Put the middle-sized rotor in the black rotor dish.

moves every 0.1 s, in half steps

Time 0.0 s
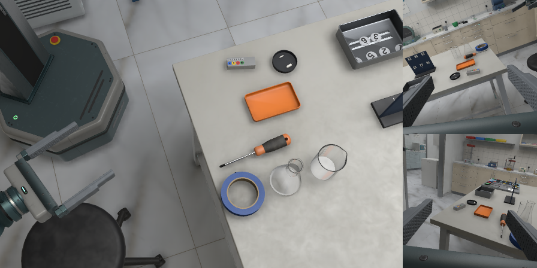C570 R440721323577508563564501423128e329753329 L484710516527519406405519476128e403755583

R498498501 L498498501
R502500508
R512502517498502501500
R529508539497504503500
R546514561496508507500
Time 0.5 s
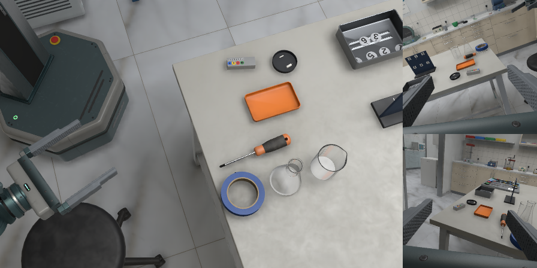C570 R442721326577509563563501422128e330754329 L484710516527519406405519476128e403755583

R563520583495510512500
R571524598494514514489e524522524
R575526605492516515500
R576526607492518515478
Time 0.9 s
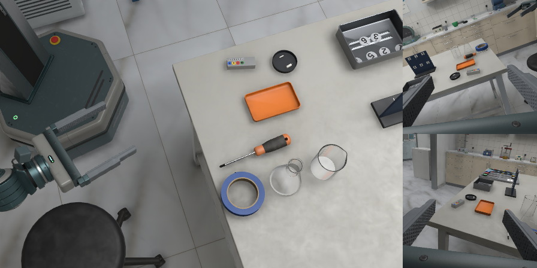C570 R453726340580517557557504418117e333757333 L484710516527519406405519476128e403755583

R576526607491518517500
R576528607491520519489e557514523
R575530605489520520500e572514531
R575530605489522520489e585518541
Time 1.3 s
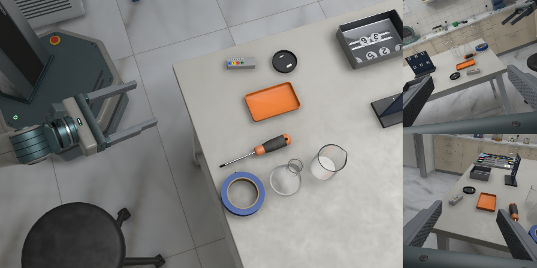C570 R466731357583529547548505412095e341759336 L484710516527519406405519476128e403755583

R575530605489522520500e597518550
R575532605490522522489e606518562
R574536601490522522500
R574538601490522522489
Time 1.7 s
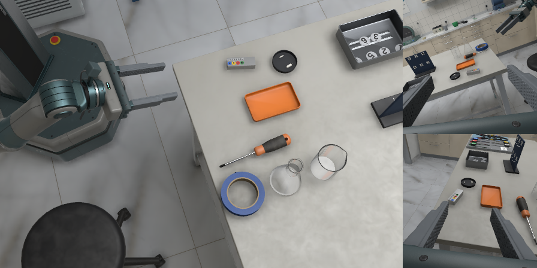C570 R480736374584542535536505407073e357762345 L484710516527519406405519476128e403755583

R576542598489522520500
R575546596489520520489
R576552592489520518500
R575556588491518517489
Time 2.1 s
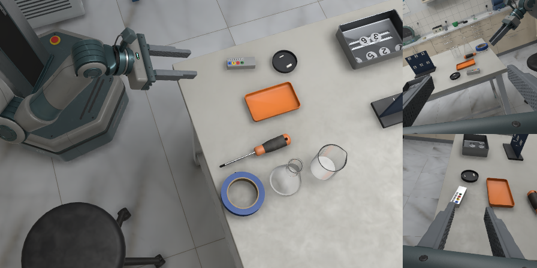C570 R493744389582553523525503403051e374764359 L484710516527519406405519476128e403755583

R574564580492516515500
R571572569494514514500
R559568549495512510500
R542556529496508507500
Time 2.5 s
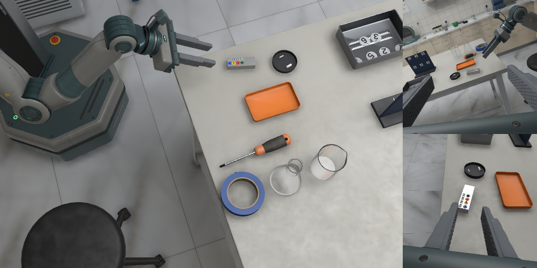C570 R505756401579560514517501401040e385764372 L484710516527519406405519476128e403755583

R525536513
R511520503499502502500
R502508501
hold
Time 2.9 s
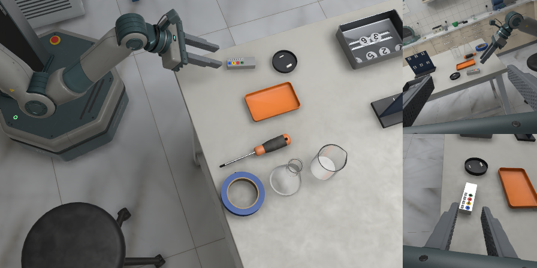C570 R508760403578562511515500401040e387764375 L484710516527519406405519476128e403755583

hold
R498498499
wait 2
R495496497
R494496495
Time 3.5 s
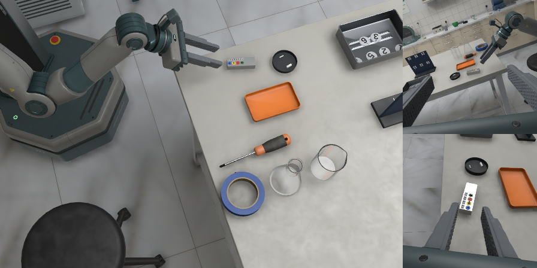C570 R508760403577562511515500401040e387764375 L484710516527519406405519476128e403755583

Re500502506
hold
hold
hold
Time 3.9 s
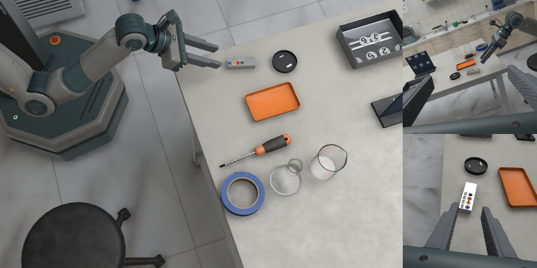C570 R508760403577562511515500401040e386764376 L484710516527519406405519476128e403755583

R507502502500500500493
R520508504500500500487
R542520508
R558530512499500498493
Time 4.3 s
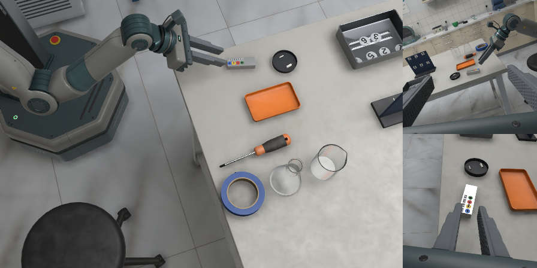C570 R512762404577562511515500401020e388763377 L484710516527519406405519476128e403755583

R558536512
R549534510
R535526506
R521520502
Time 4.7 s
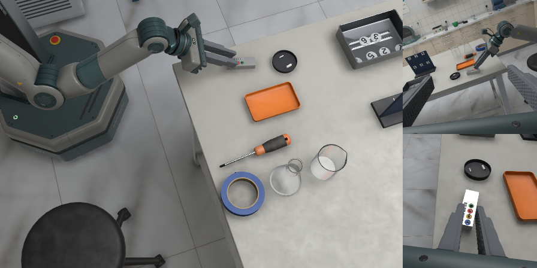C570 R521768405578562511515500401020e392761380 L484710516527519406405519476128e403755583

R511510501
R504504499
hold
hold
hold
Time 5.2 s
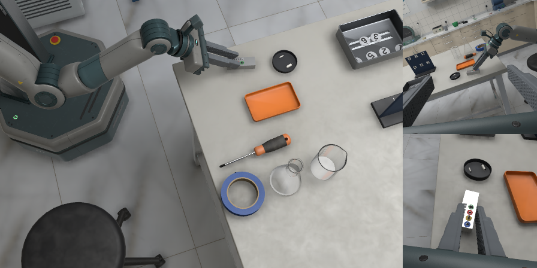C570 R522769405578562511515500401020e393761381 L484710516527519406405519476128e403755583

R498498499500500500488
hold
hold
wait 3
R498496499502500499494
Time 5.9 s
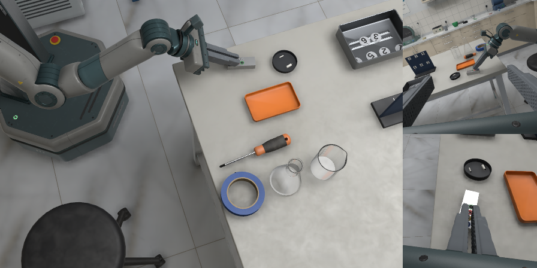C570 R522769405578562511515500401006e393761381 L484710516527519406405519476128e403755583

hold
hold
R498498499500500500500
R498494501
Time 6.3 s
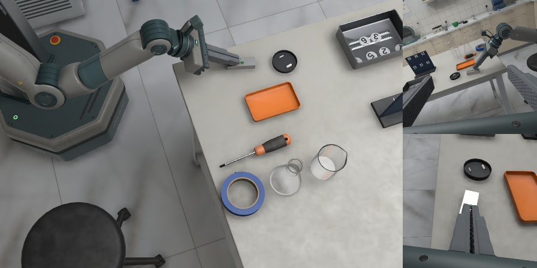C570 R522769405578562512515500401002e393761381 L484710516527519406405519476128e403755583

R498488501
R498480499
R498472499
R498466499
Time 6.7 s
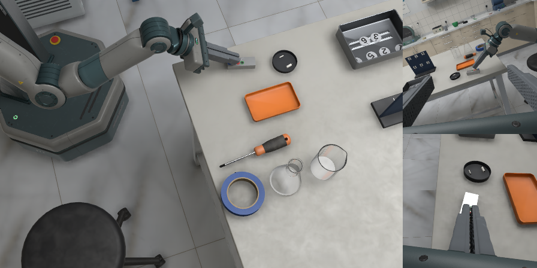C570 R522767405578562511515500401003e394760380 L484710516527519406405519476128e403755583

R498460499
R498464499
R498476499
hold
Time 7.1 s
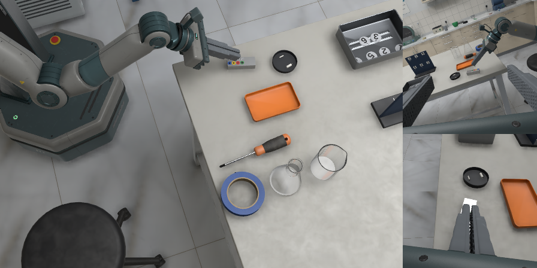C570 R522762405578562511515500401003e396758380 L484710516527519406405519476128e403755583

hold
R498496499
hold
R499496498
R510494499
